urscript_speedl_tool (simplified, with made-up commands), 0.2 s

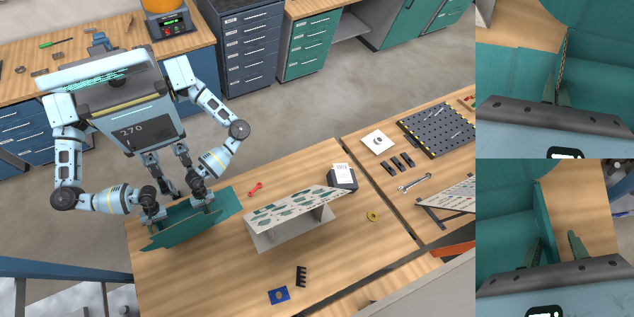R -419 1103 242, 2 86 -52, -90 -21 -38, 49. L -187 1127 331, 22 86 -47, -91 2 -40, 3. Base. Camera 1151, -3 87 49, 100 4 0

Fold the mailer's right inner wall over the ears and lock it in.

right: speedl(in_tool([-0.012, -0.016, 0.025, 0.51, -0.06, 0.26]), a=5)
right: rq_move(164)
left: speedl(in_tool([0.000, 0.000, 0.000, 0.00, 0.00, 0.00]), a=5)
left: rq_move(255)
set_base([0.000, 0.000, 0.00])
